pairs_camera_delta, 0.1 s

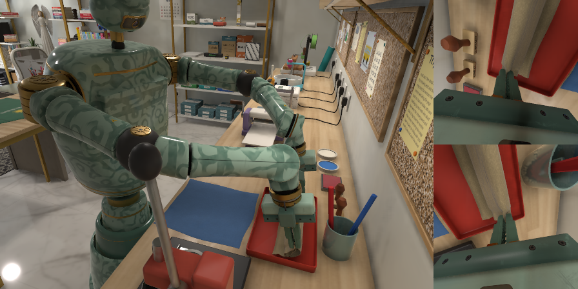R 184 230 650, 24 91 34, 92 -9 -39, 4. L 255 137 840, 24 91 34, -92 10 39, 4. Base. Camera 1393, 2 -90 -44

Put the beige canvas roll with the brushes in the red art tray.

R: position x=+33 y=+11 z=-7 rotation rx=-3.1 ry=+4.1 rz=-8.5 grip=-4 | L: position x=+33 y=+11 z=-6 rotation rx=-2.9 ry=+3.9 rz=-8.1 grip=-4 | base forward=+0 left=+0 turn_left=+0.0
